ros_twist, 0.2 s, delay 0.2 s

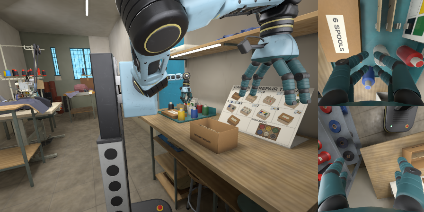R 335 -440 296, 0 0 -100, 0 100 0, 112, tips 19 -66 131, 19 66 131, -19 66 131, -19 -66 131. L 473 443 120, 0 -2 -100, 97 24 -1, 10, tips 19 13 131, 19 -13 131, -19 -13 131, -19 13 131. Base. Camera -2 -739 354, 19 96 -20, 98 -20 -5

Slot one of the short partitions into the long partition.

right_twist: {linear: {x: 0.000, y: 0.000, z: 0.000}, angular: {x: 0.00, y: 0.00, z: 0.00}}
right_gripper: {position: 0.112}
right_thumb: {thumb_x: 0.000, thumb_y: 0.000, thumb_z: 0.000}
right_index: {index_x: 0.000, index_y: 0.000, index_z: 0.000}
right_middle: {middle_x: 0.000, middle_y: 0.000, middle_z: 0.000}
right_ring: {ring_x: 0.000, ring_y: 0.000, ring_z: 0.000}
left_twist: {linear: {x: 0.026, y: 0.154, z: -0.037}, angular: {x: 0.00, y: 0.00, z: 0.00}}
left_gripper: {position: 0.010}
left_thumb: {thumb_x: 0.000, thumb_y: 0.000, thumb_z: 0.000}
left_index: {index_x: 0.000, index_y: 0.000, index_z: 0.000}
left_middle: {middle_x: 0.000, middle_y: 0.000, middle_z: 0.000}
left_ring: {ring_x: 0.000, ring_y: 0.000, ring_z: 0.000}
cmd_vel: {linear: {x: 0.000, y: 0.000}, angular: {z: 0.00}}
